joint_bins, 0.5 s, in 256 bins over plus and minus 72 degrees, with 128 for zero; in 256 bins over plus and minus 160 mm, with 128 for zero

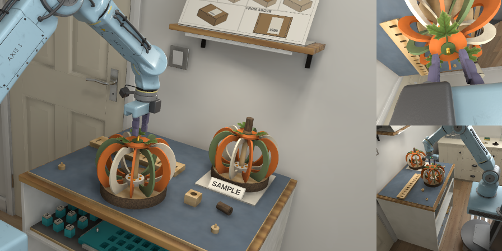R joints 8 34 -5 93 -13 61 58, 589 -107 218, 0 0 -100, -100 -2 0, 35. Torso joints 591. Base. Camera -264 -664 610, 85 41 -34, 47 -87 12

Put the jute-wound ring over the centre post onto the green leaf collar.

109 131 128 121 127 133 146 124 128 128 128 128
